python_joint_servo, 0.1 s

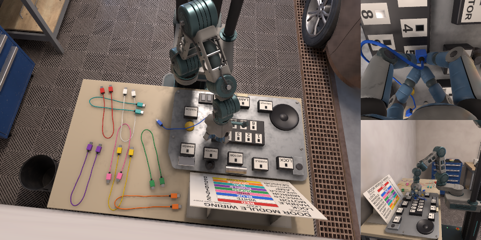R joints 8 -41 3 131 2 45 77, 472 124 72, 4 -1 -100, 69 -72 3, 9, tips 0 -20 156, 23 0 157, 0 8 151, -9 0 151. Torso joints 594. Base. Camera 830 6 1074, -38 -3 -93, -11 99 1
arm.servo_j([0.145, -0.718, 0.056, 2.278, 0.039, 0.781, 1.351])
arm.gripper.move(0.009)
arm.move_thumb(0.000, -0.020, 0.156)
arm.move_index(0.023, 0.000, 0.157)
arm.move_middle(0.000, 0.008, 0.151)
arm.move_ring(-0.009, 0.000, 0.151)
torso.move(0.594)
base.move(0.000, 0.000, 0.000)

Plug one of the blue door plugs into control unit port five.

arm.servo_j([0.139, -0.718, 0.079, 2.280, 0.046, 0.765, 1.350])
arm.gripper.move(0.000)
arm.move_thumb(0.000, 0.002, 0.144)
arm.move_index(-0.013, 0.000, 0.135)
arm.move_middle(0.000, -0.011, 0.138)
arm.move_ring(0.011, 0.000, 0.138)
